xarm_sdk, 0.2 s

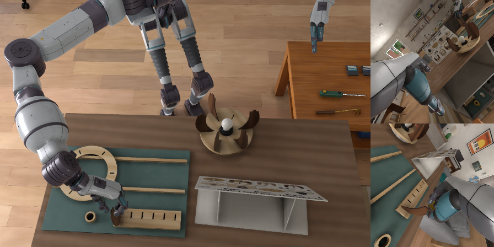R 801 -567 178, 31 -15 -94, 40 92 -2, 15, tips 22 40 153, 34 76 155, 9 76 155. L 501 435 235, 37 -7 -93, -70 63 -32, 83, tips 21 14 152, 22 -125 154, 8 -54 93. Base. Camera 1276 -447 1394, -48 17 -86, 40 91 -4
right.set_servo_cartesian([801.2, -567.3, 178.3, -178.7, 20.2, 157.1])
right.set_gripper_position(109)
right.move_thumb(21.6, 40.0, 153.1)
right.move_index(33.7, 75.5, 154.6)
right.move_middle(8.7, 75.8, 154.9)
left.set_servo_cartesian([501.1, 435.3, 235.4, -160.9, 10.7, -128.4])
left.set_gripper_position(590)
left.move_thumb(21.2, 13.8, 151.7)
left.move_index(21.6, -124.5, 154.3)
left.move_middle(8.1, -53.9, 93.0)
base.move(0.0, 0.0, 0.0)

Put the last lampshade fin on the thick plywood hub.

right.set_servo_cartesian([801.2, -567.4, 159.3, -178.7, 20.2, 156.6])
right.set_gripper_position(113)
right.move_thumb(21.6, 40.1, 153.1)
right.move_index(33.6, 75.6, 154.6)
left.set_gripper_position(594)
left.move_thumb(22.0, 13.4, 152.4)
left.move_index(21.7, -128.9, 153.1)
left.move_middle(8.1, -53.9, 92.9)
base.move(0.1, 0.1, 0.0)
